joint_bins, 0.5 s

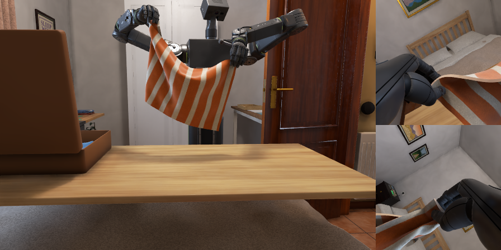R joints 35 116 -20 127 125 -10 -25, 468 -305 1328, 69 15 -71, 55 52 65, 0, tips 15 41 100, 17 53 106, 5 50 106, -10 43 103, -23 44 92. L joints 118 32 -112 124 45 -61 113, 510 1 1171, 28 -30 -91, -95 5 -31, 0, tips 13 -40 102, 17 -51 106, 3 -50 105, -11 -43 103, -23 -45 92. Torso joints 794. Base. Camera 1530 -269 1090, -98 9 -15, 9 100 0

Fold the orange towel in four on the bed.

159 96 104 119 131 92 66 0 128 128 128 128 128 128 128 128 128 128 128 128 128 128 128 130 132 127 130 129 129 124 0 128 128 128 128 128 128 128 128 128 128 128 128 128 128 128 128 128 128 128
